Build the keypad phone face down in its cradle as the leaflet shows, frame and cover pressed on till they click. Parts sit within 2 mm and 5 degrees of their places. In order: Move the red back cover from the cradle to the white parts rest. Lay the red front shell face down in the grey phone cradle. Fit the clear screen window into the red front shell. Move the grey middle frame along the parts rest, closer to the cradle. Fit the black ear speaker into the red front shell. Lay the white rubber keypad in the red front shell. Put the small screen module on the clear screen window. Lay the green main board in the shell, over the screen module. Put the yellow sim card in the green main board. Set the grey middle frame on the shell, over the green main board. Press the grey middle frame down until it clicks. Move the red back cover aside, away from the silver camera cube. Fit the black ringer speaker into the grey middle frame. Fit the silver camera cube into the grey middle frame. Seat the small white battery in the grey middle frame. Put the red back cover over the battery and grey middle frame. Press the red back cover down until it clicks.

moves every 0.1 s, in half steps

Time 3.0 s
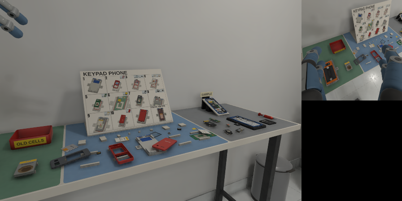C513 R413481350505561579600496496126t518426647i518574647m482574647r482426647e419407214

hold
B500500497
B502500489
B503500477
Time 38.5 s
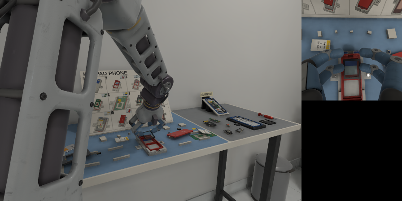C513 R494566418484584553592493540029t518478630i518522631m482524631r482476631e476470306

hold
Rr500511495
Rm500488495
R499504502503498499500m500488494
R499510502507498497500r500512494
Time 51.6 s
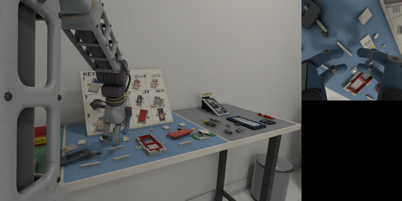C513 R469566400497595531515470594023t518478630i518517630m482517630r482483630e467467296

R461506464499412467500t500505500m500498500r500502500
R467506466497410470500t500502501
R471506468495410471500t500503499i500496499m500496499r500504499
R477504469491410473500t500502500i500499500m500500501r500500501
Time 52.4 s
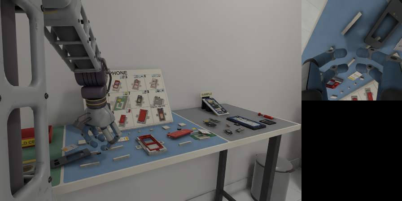C513 R459568387502599517406496535016t518484631i518516631m482516631r482484630e464466291

R491498485471412482500
R492498490469414485500
R493498493470422488500
R496498495471436494500
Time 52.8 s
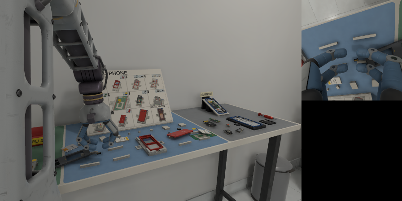C513 R458567385506600499402506482016t518484631i518516631m482516630r482484630e463467299

R497500498474450496500
R498502499483466497500
R497502501489480498500
hold
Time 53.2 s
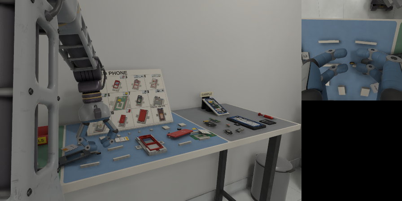C513 R457567384510599488411504454016t518484631i518516631m482516630r482484630e462469305

hold
hold
hold
R497488498t500498500i500502500m500502500r500498500
R489476495502504501500t500494500i500506500m500506500r500494500
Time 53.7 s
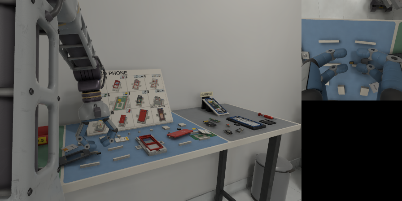C513 R457566384510599488411504455018t518483631i518517631m482517630r482483630e462469305

R468472487506528506500t500491500i500509500m500509500r500491500
R445476478511556512500t500489501i500511500m500511500r500489500
R433484475512576515500t500489501i500511501m500511501r500489501
R432492477507586516500i500508501m500509501r500491501
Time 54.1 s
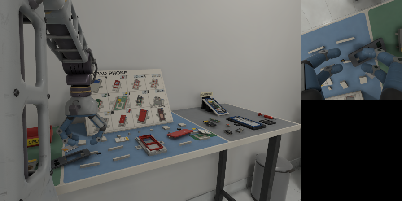C513 R445561380498600493400498495044t518470632i518529631m482529631r482471631e462467298

R433500482497588517500i500505501m500505501r500495501
R436502486488588516500
R443504490478584512500
R449506494472578511500
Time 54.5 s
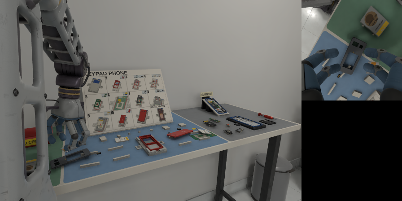C513 R432562377484598488417493555049t518467632i518533632m482532632r482468632e461467297

R461510499472564511500
R472512499476548509500
R484516499482530506500
R491516499491516504500
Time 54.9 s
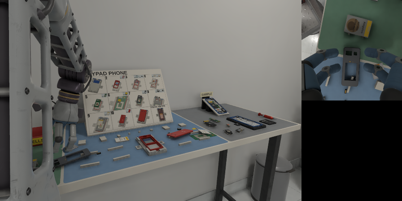C513 R426564377474594480438499578049t518467632i518533632m482532632r482468632e460469303

R497510501496506502500
hold
R500500500
hold
R500500500
R507502504502502497500
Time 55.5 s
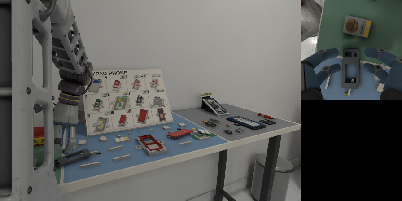C513 R426565377473594480439499579049t518467632i518533632m482532632r482468632e460469305

R514506508503504495500
R517518511505506492500
R517532511507508488500
R513536506
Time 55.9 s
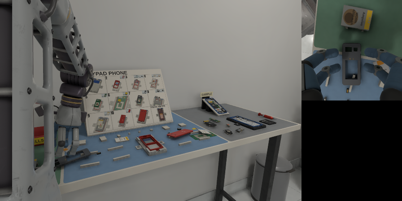C513 R429569379478596484442500582049t518467632i518533632m482532632r482468632e460469305

R507532504502502497500
R503522502
R502514501
hold
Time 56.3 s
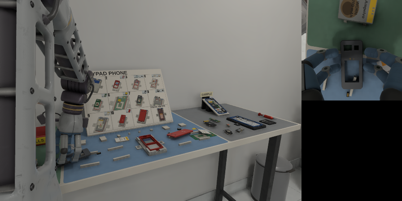C513 R430574379479597485443500582049t518467632i518533632m482532632r482468632e459470307

hold
hold
R500484500
R500466500
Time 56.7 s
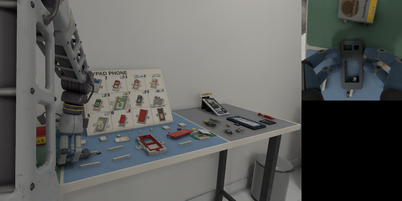C513 R430573379479597485443500582049t518467632i518533632m482532632r482468632e459469306

R500450500
R498446499
R498468499502500501500
R499498497
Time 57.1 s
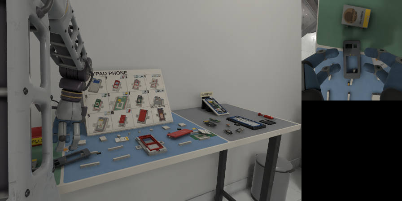C513 R430564379479597486443500582049t518467632i518533632m482532632r482468632e460468302

R499510497502502501500
hold
hold
hold
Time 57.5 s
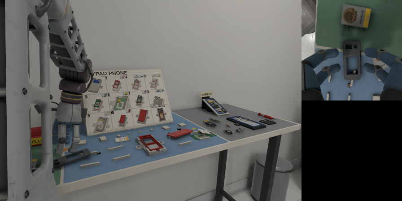C513 R430565379478597487444499583049t518467632i518533632m482532632r482468632e460468302

R500512500
R501524503498498499500
R501534503
R501538503
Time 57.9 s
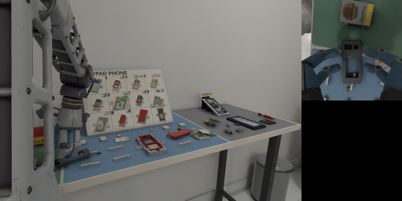C513 R430569379479597485443500582049t518467632i518533632m482532632r482468632e460469304

R502532501
R503520499
R502508501
hold
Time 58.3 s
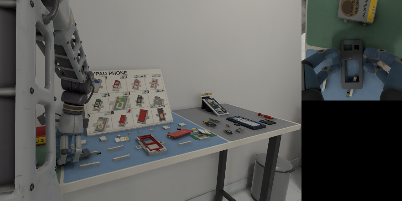C513 R430574380479597486443500582049t518467632i518533632m482532632r482468632e459469307

hold
hold
R500484500
R500468500
R499450497
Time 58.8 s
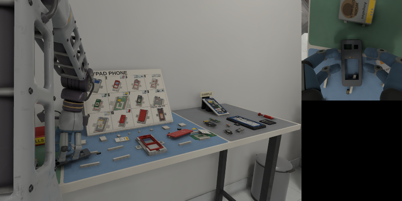C513 R430571380479597486443500582049t518467632i518533632m482532632r482468632e460469305

R499446497
R497468498502500501500
R497500498
R498510499
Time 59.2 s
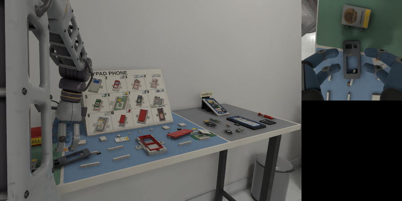C513 R430565379478597486443499582049t518467632i518533632m482532632r482468632e460468302

hold
hold
hold
R500512500
R500524500498502499500
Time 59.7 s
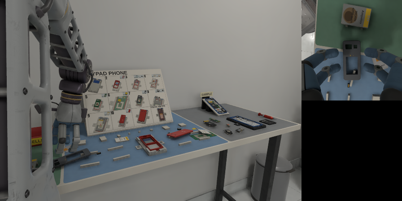C513 R430566379478597486443499582049t518467632i518533632m482532632r482468632e460468302

R502536501
R503538502
R502532501
R502520501
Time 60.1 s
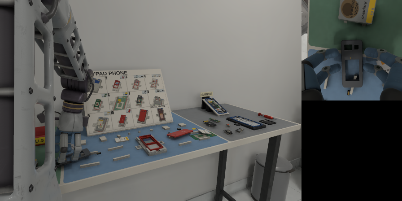C513 R430573379479597486444500583049t518467632i518533632m482532632r482468632e459469306

hold
hold
hold
Rt500503499i500497499m500497499r500503499
Rt500505499i500495499m500495499r500505499
